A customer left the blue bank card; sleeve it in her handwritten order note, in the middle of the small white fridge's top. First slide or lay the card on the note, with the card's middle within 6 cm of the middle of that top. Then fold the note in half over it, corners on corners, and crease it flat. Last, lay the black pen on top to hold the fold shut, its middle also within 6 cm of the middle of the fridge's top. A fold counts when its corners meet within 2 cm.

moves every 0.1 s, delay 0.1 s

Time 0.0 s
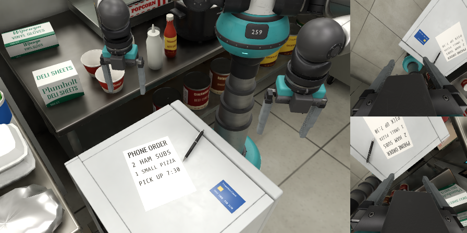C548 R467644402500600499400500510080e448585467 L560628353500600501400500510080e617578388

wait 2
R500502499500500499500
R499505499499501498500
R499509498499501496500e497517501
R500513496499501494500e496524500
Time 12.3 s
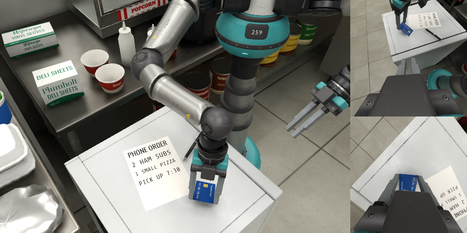C548 R518678338491596473403498526054e482625407 L578655375436571470457500591014e671588423

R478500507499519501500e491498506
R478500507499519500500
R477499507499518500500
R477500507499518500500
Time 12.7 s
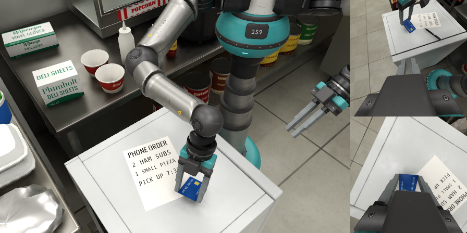C548 R508678341483595475415498552054e478625410 L578655375436571470457500590014e671587423

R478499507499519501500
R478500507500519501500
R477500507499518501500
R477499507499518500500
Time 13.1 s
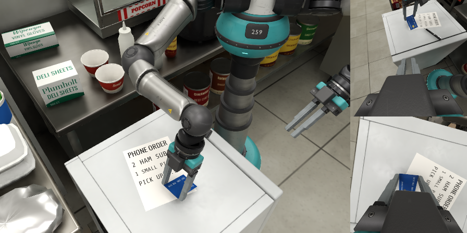C548 R498678344476595480432499574054e475626412 L578655375436571470457500590014e671588423

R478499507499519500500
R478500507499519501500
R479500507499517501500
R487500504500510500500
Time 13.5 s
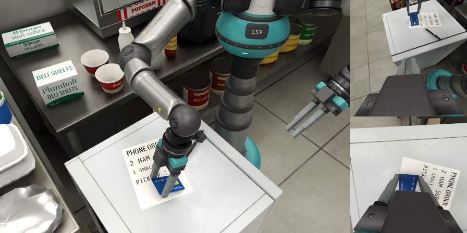C548 R489678346471595485453500588054e474626414 L578655375436571470457500591014e671587423

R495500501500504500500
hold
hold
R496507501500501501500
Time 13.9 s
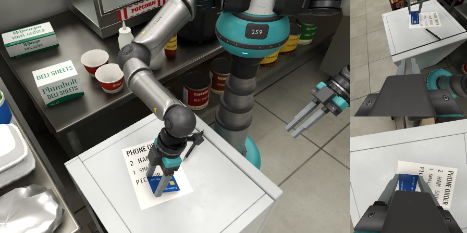C548 R487678347470594486459500591054e473626415 L578655375436571470457500590014e671587423

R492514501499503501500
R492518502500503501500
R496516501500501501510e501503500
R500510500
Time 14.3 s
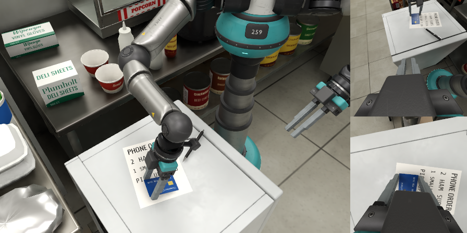C548 R484683347469594487462500592054e473628416 L578655375436571470457500590014e671587423

R500503499
hold
R500498500500500499496
R503488501502500494500
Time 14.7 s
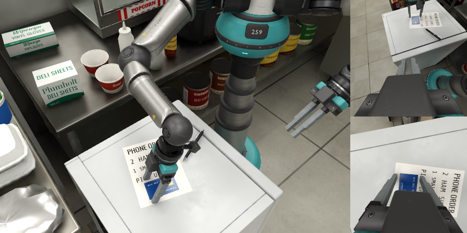C548 R484685347469594487462500592063e473628416 L578655375436571470457500591014e671588423

R504479502504500491500
R503484501503500493500
R501494500
hold
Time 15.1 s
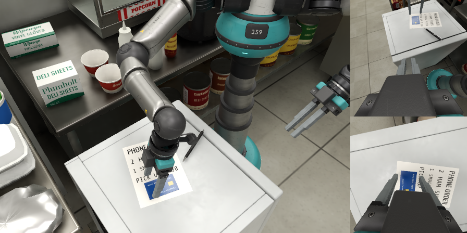C548 R486679348478597491462500592060e472625415 L578655375436571470457500590014e671588423

hold
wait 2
R500501511501501499494
R499502523501501497482
R497503534501501496500
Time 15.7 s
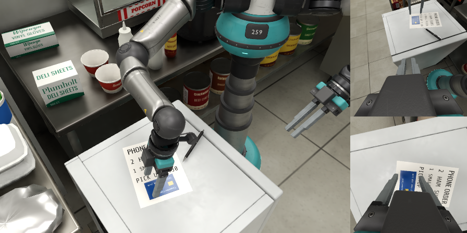C548 R486679349478597491462500593055e471626416 L578655375436571470457500591014e671588423

R497504540502501495488
R497508537503501494500
R498512529503501494500
R499516516502500495500
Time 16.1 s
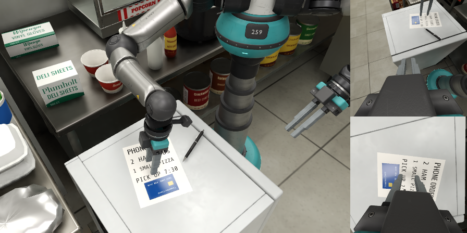C548 R484681365485599494463500593034e462627428 L578655375436571470457500591014e671588423

R499516507502500496500e497500505
R497510507502500497500
R494504512501499498500
R491504519501499498500
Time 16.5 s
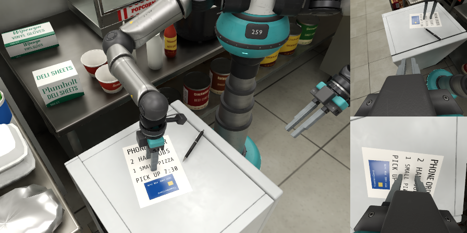C548 R483686370491600496464501593034e459627433 L578655375436571470457500591014e671588423

R490504523502499498500
R488504526502498498500
R487504527502498498500
R487504529502499498500
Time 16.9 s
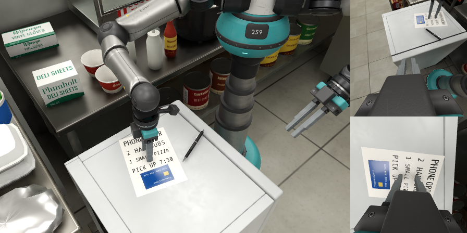C548 R478686380495600497461501592034e452622444 L578655375436571470457500591014e671588423

R488504529502498498500
R488504527502498498500
R489504524502499498500
R490504521502499498500
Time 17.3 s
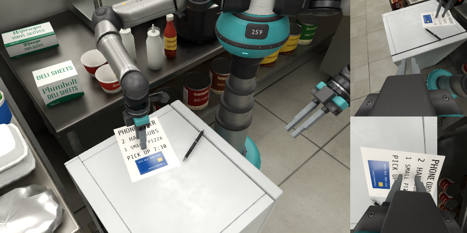C548 R473686390498600499459501591034e448616454 L578655375436570470457500591014e671588423

R492504518
R495503511501499499500
hold
hold
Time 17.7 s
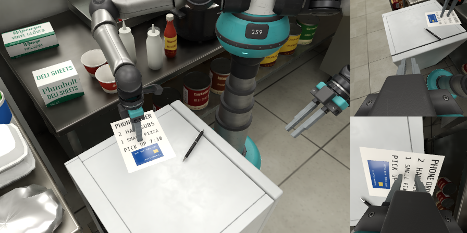C548 R471686396500600499458501591034e447613458 L578655375436571470457500591014e671588423

hold
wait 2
R499494503498500499500 L498501499
R497485507495500498504 L495501499
R495485512490500496500 L494501499
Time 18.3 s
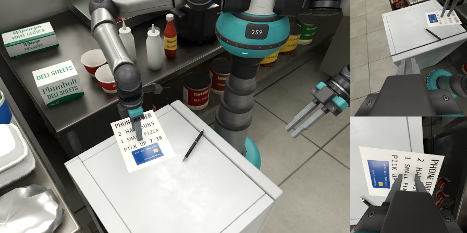C548 R470684397501600497458503591034e446608462 L577655374436571470457500590014e671587422

R494492518486500493506 L493501499e496503493
R494496520484500492500 L492501498e496504492
R494496519483500492503 L491501497e495503491
R494496518482500492500 L490501496
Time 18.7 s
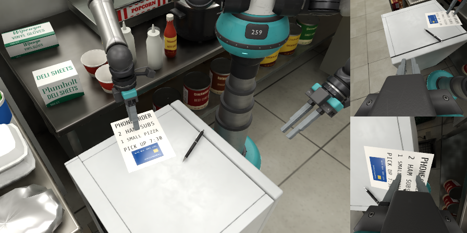C548 R468681405511597477459525588044e448588477 L574656374436571470458500591014e669588418

R494496518483500492503 L489502497
R493496516483501492500 L488502497
R493499513484501493500 L488502497
R495502509485500494500 L489502497
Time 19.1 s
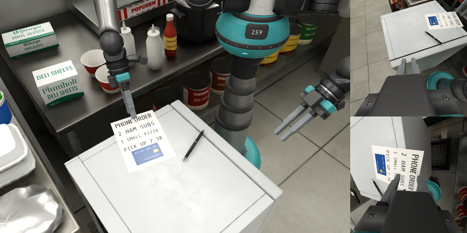C548 R465680412521588456464548580047e452581487 L570657372436571470458500591014e666588414

R497504507486499494500 L489502498500501500500
R500509504488499495503 L489501497
R504519496491500496500 L488502496
R507524488495500498500 L487502496
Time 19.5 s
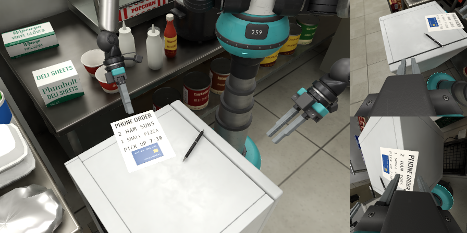C548 R463682415528574439469567568050e456593502 L565657371436571470458500591014e662588409

R509516480498499499500 L487502496
R508504481500499500486 L487502496
R504497491 L487503497
R500494501500500500476 L487502497
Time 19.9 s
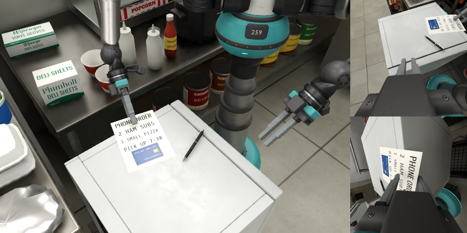C548 R467688407530571436470571564042e452600496 L558659369436571470458500591014e656590403

R498493505 L487502497
R498494505500500500481 L488502497
R498496505 L490502497
R498497505500500500493 L491501498
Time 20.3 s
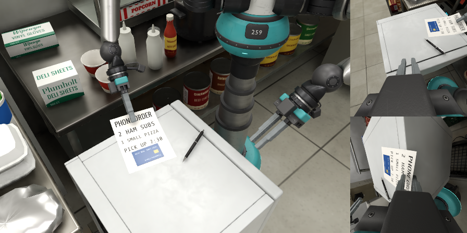C548 R466685409530571436470571564014e453598498 L554659368436571470458500591014e653591400

R498498504 L492501498
R499499503500500500495 L493501498
R500498501 L494501498
R500497501 L495501499
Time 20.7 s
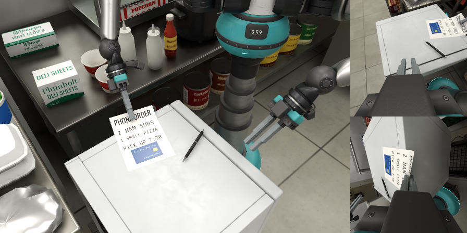C548 R465684411530571436470571564002e455598500 L550660367436571470458500591014e650592398

R500498500
R500499500
hold
hold
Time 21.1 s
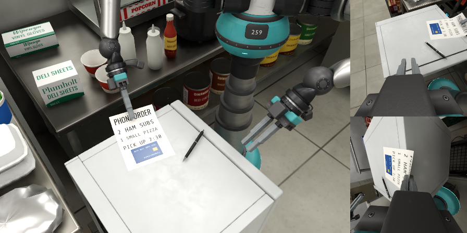C548 R465684411530571436470570564002e455597500 L549660367436571470458500591014e649592397

hold
R503498493 L490504499
R505497485 L479509497
R507498479 L468514495
R508499476 L462516494e464515482
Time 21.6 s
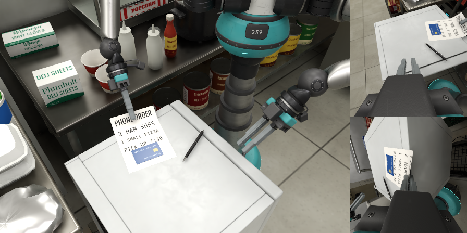C548 R467683407529571436470570564002e452596495 L543663366436571470458500591014e641596392

R510500473e488495471 L459517494e460514484
R511500472 L459517494
R510500472 L459517494
R510500475 L461518495
